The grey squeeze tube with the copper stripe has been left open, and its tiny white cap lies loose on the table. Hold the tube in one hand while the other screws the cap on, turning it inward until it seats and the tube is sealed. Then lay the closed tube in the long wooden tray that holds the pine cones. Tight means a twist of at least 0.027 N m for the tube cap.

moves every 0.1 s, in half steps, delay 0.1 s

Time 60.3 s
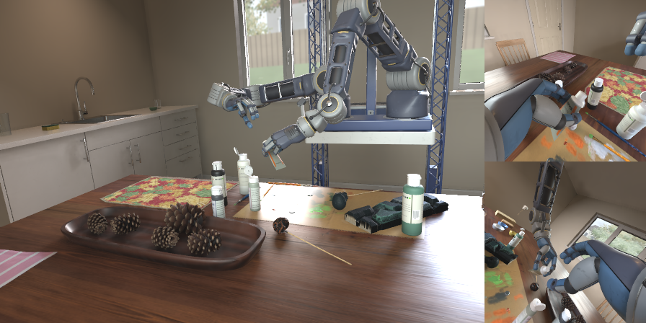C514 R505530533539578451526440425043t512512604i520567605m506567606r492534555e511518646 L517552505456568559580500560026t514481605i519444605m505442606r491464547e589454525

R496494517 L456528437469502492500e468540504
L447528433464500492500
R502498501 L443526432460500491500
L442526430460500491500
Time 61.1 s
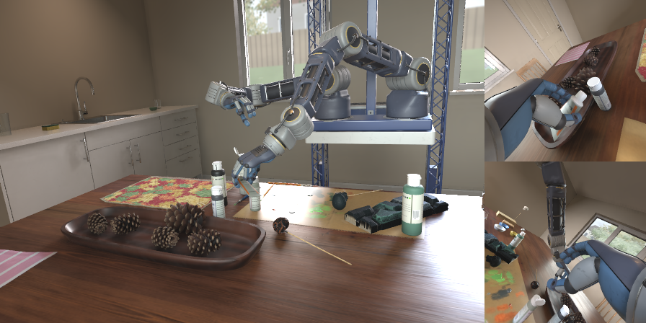C514 R503529536539578451526440425043t512512604i520567605m506567606r492534555e513518648 L494566474468594515583520552026t514481605i519444605m505442606r491464547e576476525

L450536440466500493500
L457540450470500494500
L469548461478500497500
L479552475486500500500
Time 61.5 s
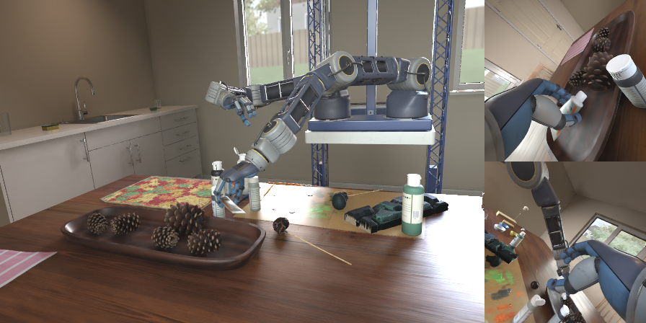C514 R503529535539578451526440425043t512512604i520567605m506567606r492534555e513518648 L484574461474596493585526546025t513481605i519444605m505442606r491464547e572497524

L492552487493498500500
L498544496
L500530500
L502518501
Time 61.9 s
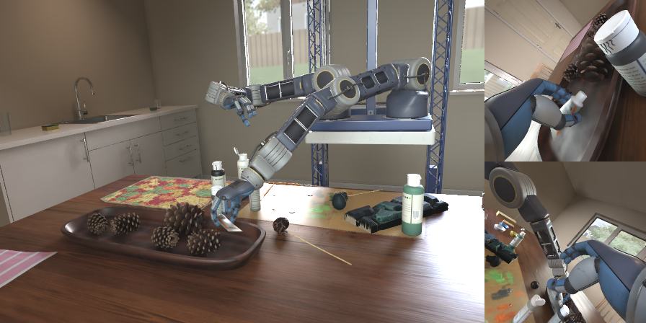C514 R503529536539578451526440425043t512512604i520567605m506567606r492534555e513518648 L481584458474596488584528546025t513481605i519444605m505442606r491464547e573515522

hold
hold
hold
L503498502
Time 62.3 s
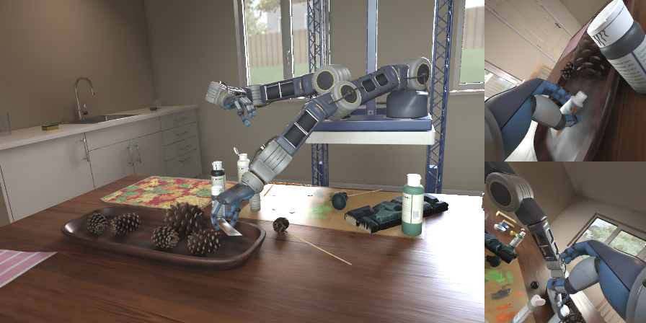C514 R503529536539578451526440425043t512512604i520567605m506567606r492534555e513518648 L481587458474596488584528546025t513481605i519444605m505442606r491464547e574519522

Lt501486496m500507498
Lt501488497i500506498m500506498
Lt500489498i500505499e495508507
Lt500490498i500504499m500505499
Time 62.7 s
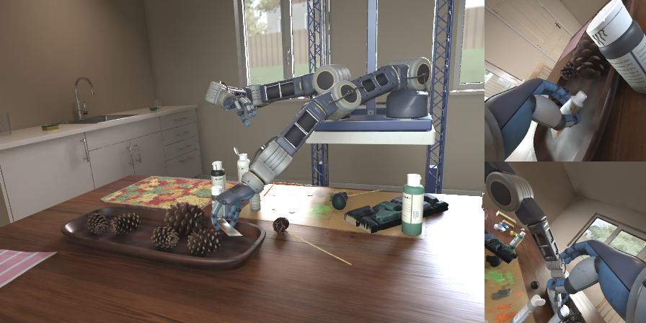C514 R503529535539578451526440425043t512512604i520567605m506567606r492534555e513518648 L481587458474596488584528546026t513481604i520444605m505442606r491464547e574519522

L502498501t500491498e497514510
Le497516510
hold
Lt501491498i499503499m499505498e497512508
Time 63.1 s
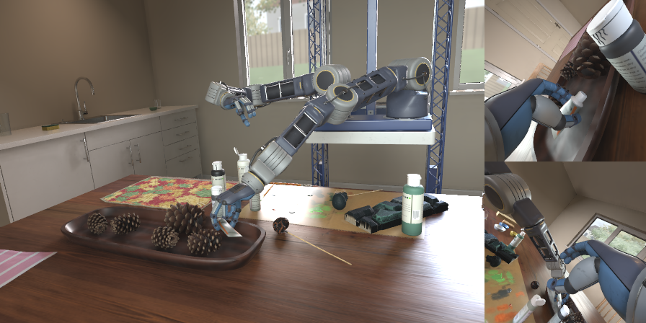C514 R503529535539578451526440425043t512512604i520567605m506567606r492534555e513518648 L481587458474596488584528546026t513482604i520444605m506442606r491464547e573521524

Lr500500501
Le499516509
Lt501492499m500504499
Le500516507
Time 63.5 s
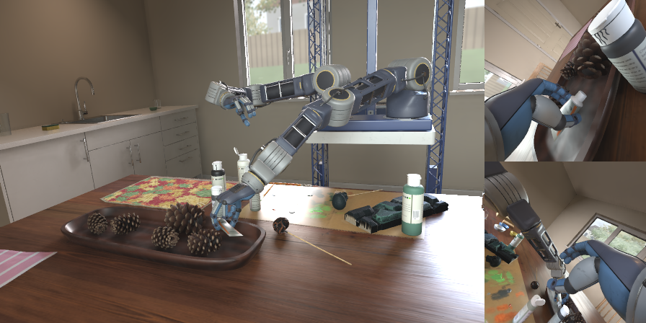C514 R503529536539578451526440425043t512512604i520567605m506567606r492534555e513518648 L481587458475596488584528546026t513482604i520443605m505442606r491464547e572523526

Lt500492499
Le501518506
L503494500
Le503518502
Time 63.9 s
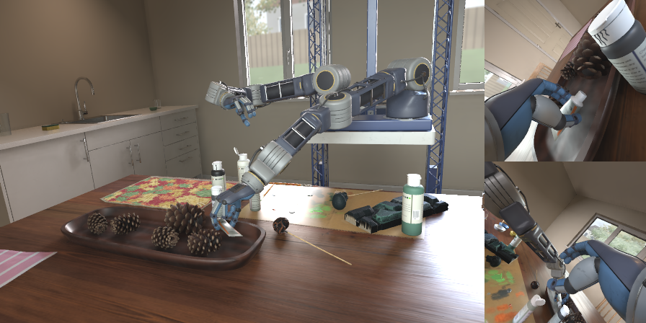C514 R503529536539578451526440425043t512512604i520567605m506567606r492534555e513518648 L481587458474596488584528546027t513482605i520443605m505442606r491464548e572526527

L502498501
L502508504
L501512498502500501500
L501518498503500500500
